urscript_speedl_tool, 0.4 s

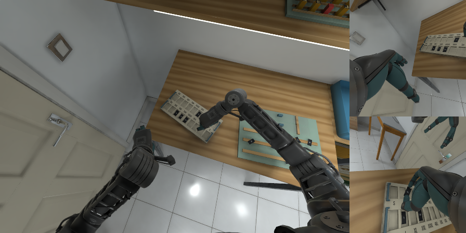R 159 693 242, 0 100 0, -91 0 -41, 16, tips 17 25 107, 17 67 108, 6 44 63, -10 43 56. L -101 577 129, 0 100 0, 27 0 -96, 96, tips 15 12 123, 21 -106 124, 4 -106 125, -13 -107 122. Base. Head -15 66. Camera 756, 0 92 40, 100 0 0

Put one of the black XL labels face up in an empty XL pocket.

speedl(in_tool([-0.069, 0.061, 0.049, 0.01, -0.01, -0.93]), a=5) # right
rq_move(253) # right
set_thumb([0.000, 0.000, 0.000]) # right
set_index([0.000, 0.000, 0.000]) # right
set_middle([0.000, 0.000, 0.000]) # right
set_ring([0.000, 0.000, 0.000]) # right
speedl(in_tool([0.000, 0.000, 0.000, 0.00, 0.00, 0.00]), a=5) # left
rq_move(0) # left
set_thumb([0.000, 0.000, 0.000]) # left
set_index([0.000, 0.000, 0.000]) # left
set_middle([0.000, 0.000, 0.000]) # left
set_ring([0.000, 0.000, 0.000]) # left
set_base([0.000, 0.000, 0.000])
set_head([0.00, 0.00])
